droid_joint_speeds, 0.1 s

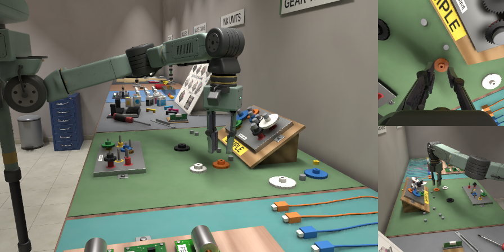R joints -8 105 88 75 76 96 57, 739 -302 878, -1 0 -100, 82 -58 -1, 30. Torso joints 568. Base. Camera 505 -1003 1102, 21 95 -23, 98 -21 0

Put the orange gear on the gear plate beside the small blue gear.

[0.00, 0.00, 0.00, 0.00, 0.00, 0.00, 0.00, 0.75, 0.000, 0.000, 0.000, 0.00]
